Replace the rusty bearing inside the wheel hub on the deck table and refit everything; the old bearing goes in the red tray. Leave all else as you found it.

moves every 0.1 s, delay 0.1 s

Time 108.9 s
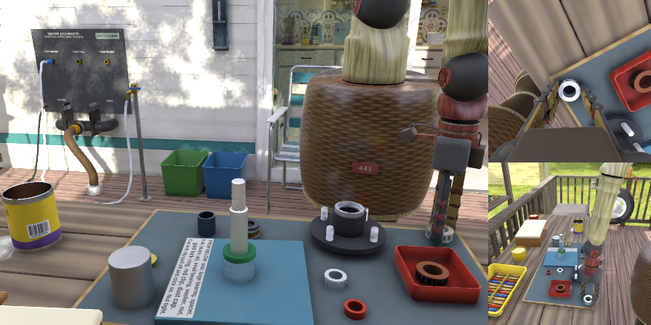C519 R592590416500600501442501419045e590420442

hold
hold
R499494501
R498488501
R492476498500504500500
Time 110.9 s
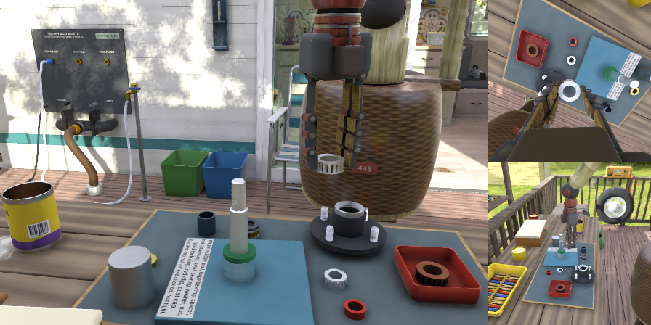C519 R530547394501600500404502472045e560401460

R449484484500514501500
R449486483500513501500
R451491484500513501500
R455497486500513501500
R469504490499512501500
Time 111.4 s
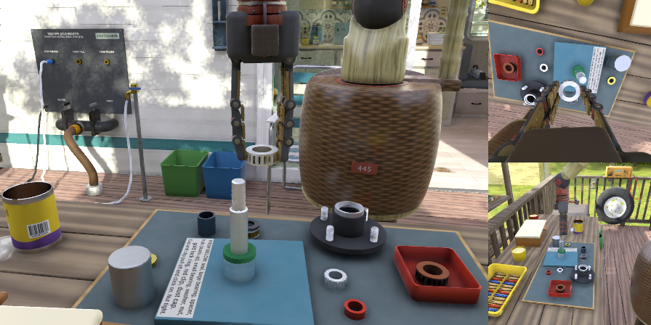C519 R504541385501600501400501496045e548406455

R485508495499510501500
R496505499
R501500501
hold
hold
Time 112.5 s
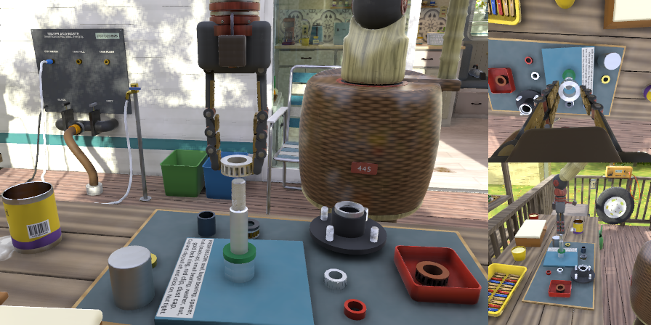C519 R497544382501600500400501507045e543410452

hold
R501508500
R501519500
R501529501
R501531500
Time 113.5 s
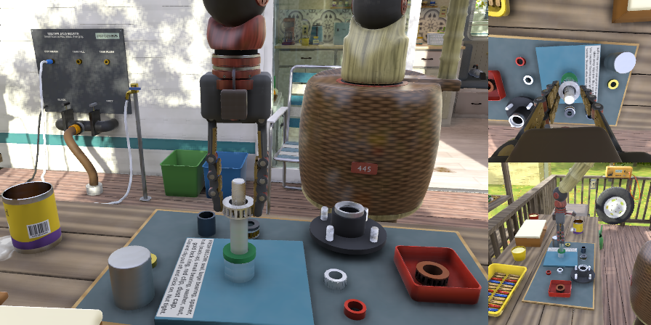C519 R498560382501600500400501507045e539419446

R501532500
R501524501
R501516501
R501510501
R501510501
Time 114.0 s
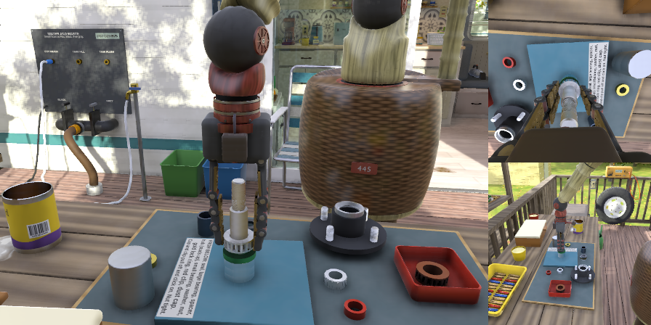C519 R498575382501600501400501507045e536427441

R501509500
R501510501
R501511501
hold
hold
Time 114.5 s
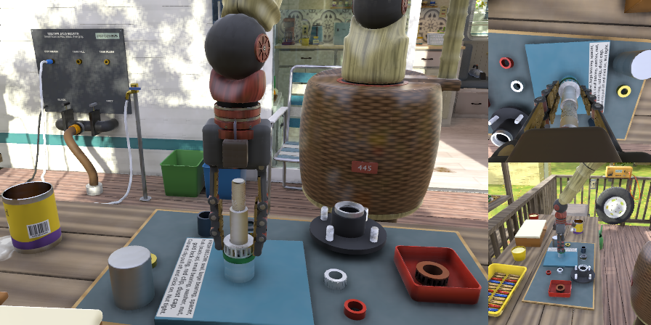C519 R498576382500600500400500507045e536429440

R501505501500500500512
R501500501
R501498501
Re497500495
hold
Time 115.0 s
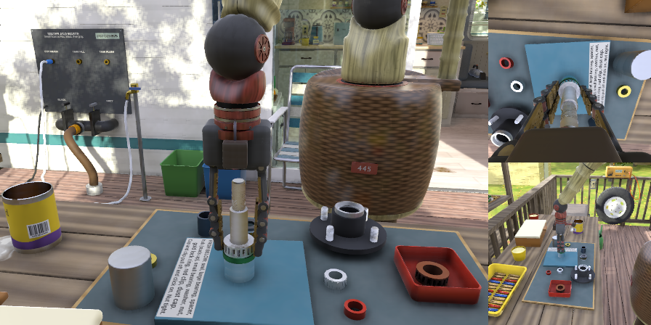C519 R498577382500600500400500507049e536429440

hold
hold
hold
hold
R501490500
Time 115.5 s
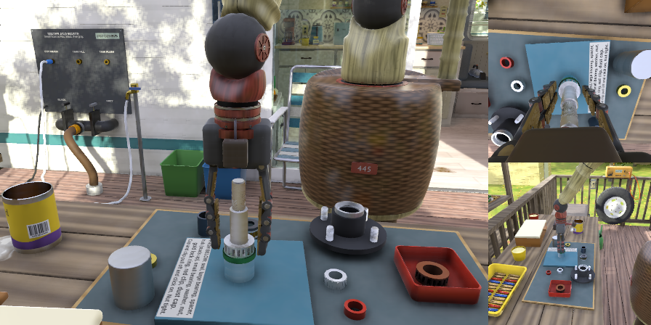C519 R498576382500600500400500507057e536428440

R501478501
R501460501
R501447502
R501441501
R500445502501500499491
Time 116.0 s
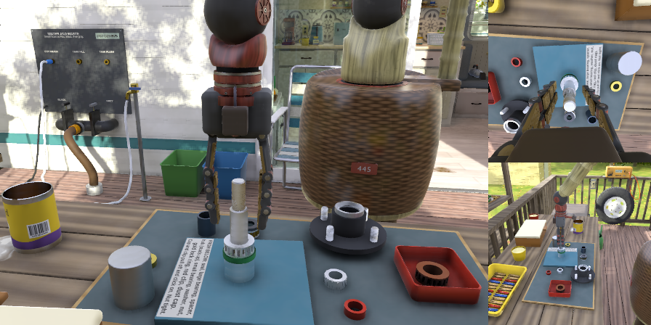C519 R498565382500600500400500507057e539419446

R497457509
R493471518
R488485533
R484495543
R482507549
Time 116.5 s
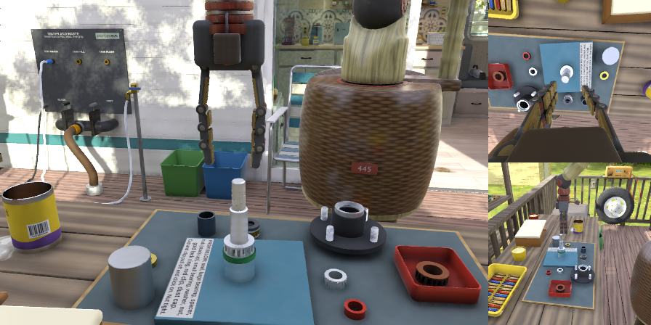C519 R495543389501600500400501507053e542408456

R482515547
R483524543
R485531538
R489538532
R491541526
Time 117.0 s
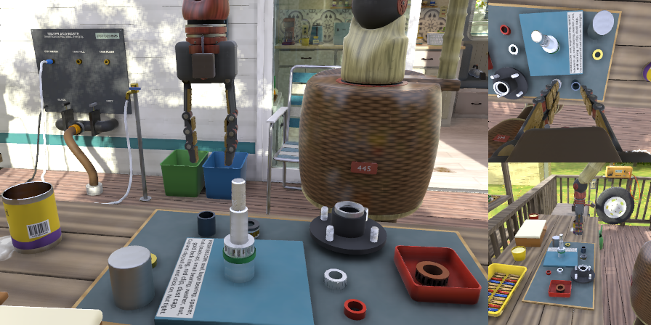C519 R485553412502600500400502507048e536408464

R495543519
R497541512
R499531506
R500519503
R501507501
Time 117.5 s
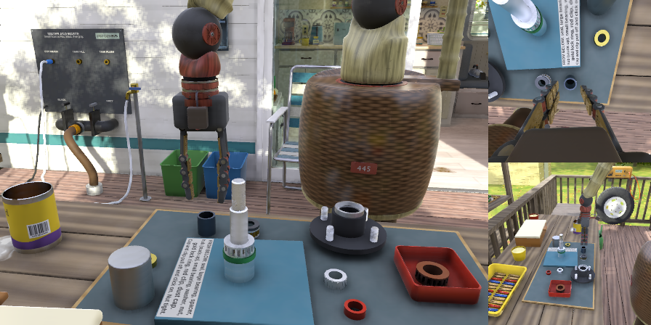C519 R482574421502600501400502507048e526419461

hold
hold
hold
R501504500
R501510500
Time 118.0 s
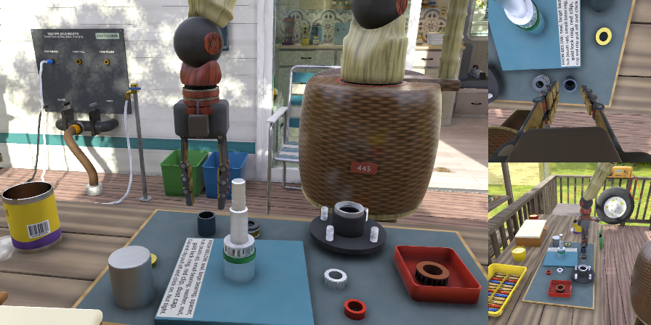C519 R482577421501600501400501507048e525420460

R501518500
R500521500
R501518501
R501512501
R501505501
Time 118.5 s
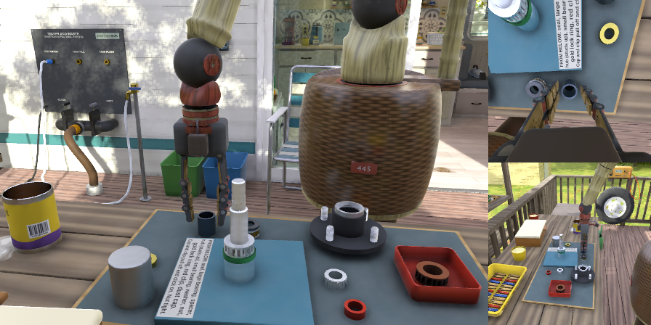C519 R482585421501600501400501507048e522427457

hold
hold
R501498501500500501480
hold
hold
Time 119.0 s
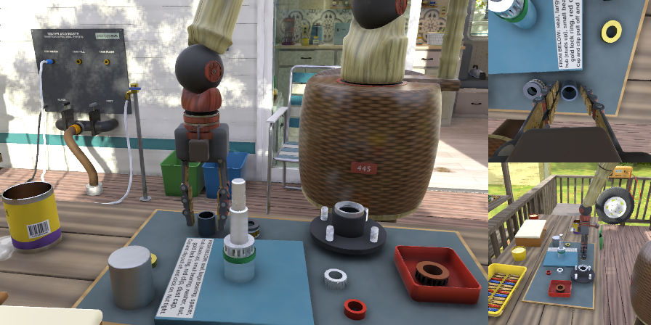C519 R482587421501600501400501507048e521428457

R502498500
hold
hold
hold
hold
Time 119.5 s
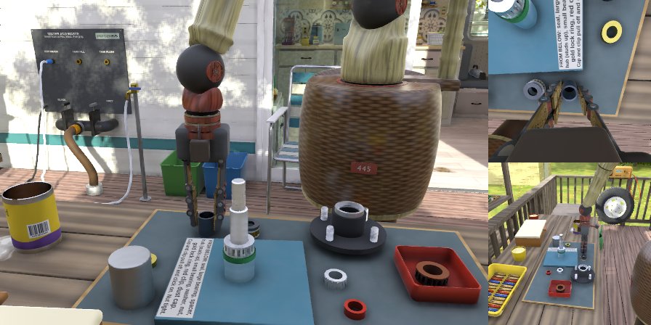C519 R482587421500600501400500507034e522428457

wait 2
R501494501
R501487501
R501472499
R503458496
R505448490
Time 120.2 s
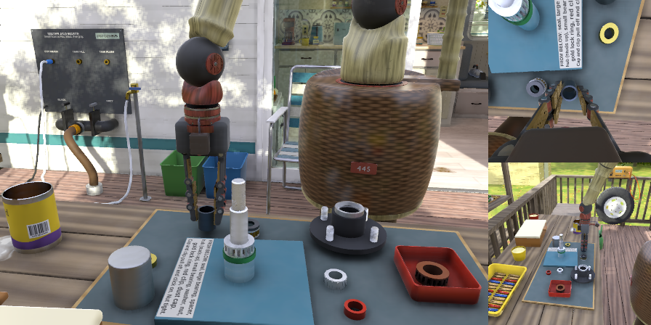C519 R482583421500600501400500507033e523424458

R508446484
R510446477
R512449472
R514453467
R515457464
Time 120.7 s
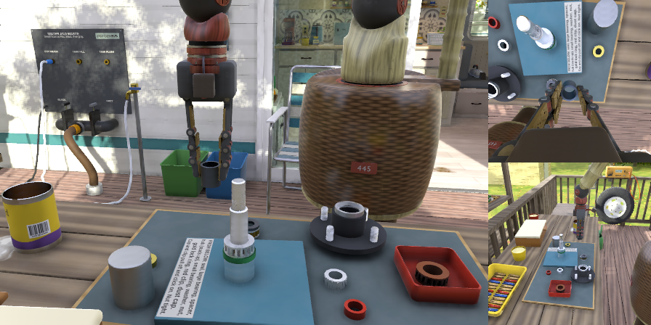C519 R486556411500600501400500508033e535409462

R517461460
R519466457
R519476457
R517487460
R512499473
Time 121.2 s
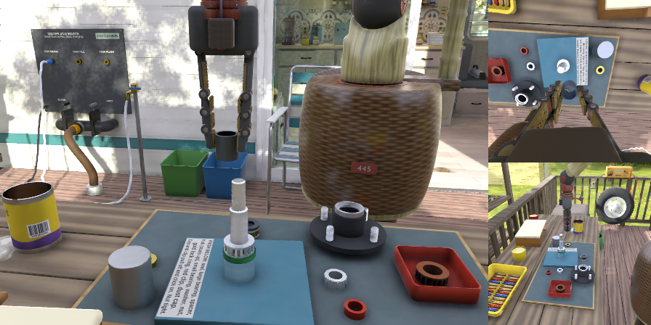C519 R494538390500600501400500508033e544406458

R507506486
R503505497
hold
R500498502
hold
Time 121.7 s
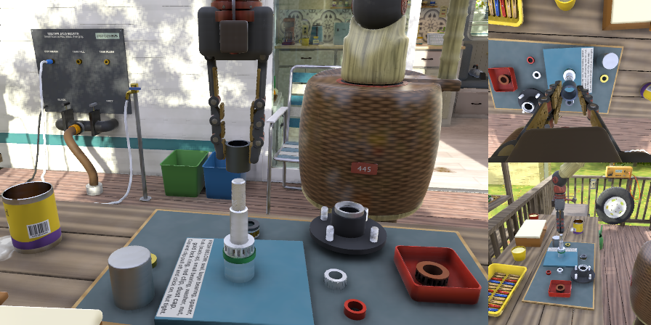C519 R498540382500600501400500507033e545408453

hold
hold
R501503500
R501508501
R501518501
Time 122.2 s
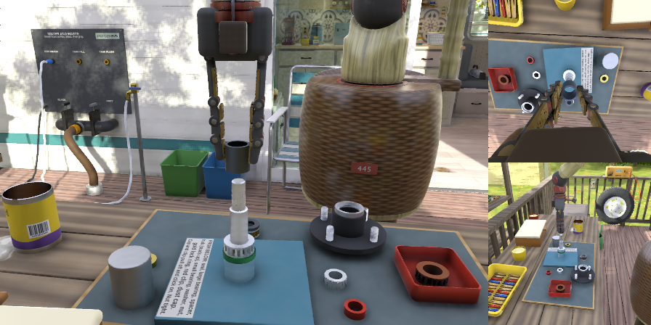C519 R498540382500600501400500507033e544409453

R500524500
R501526501
R501523501
R501517501
R501514501
